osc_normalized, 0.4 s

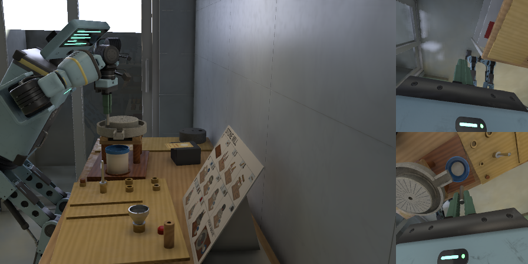R 402 -424 1066, -1 -1 -100, -25 -97 2, 11. L 367 314 1080, 1 2 -100, -1 -100 -2, 0. Base. Camera 559 -1912 1358, 12 96 -24, 99 -12 3

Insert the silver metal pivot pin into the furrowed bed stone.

[0.000, 0.000, 0.000, 0.000, 0.000, 0.000, 1.00, 0.000, 0.000, 0.000, 0.000, 0.000, 0.000, 1.00, 0.006, 0.126, 0.000]
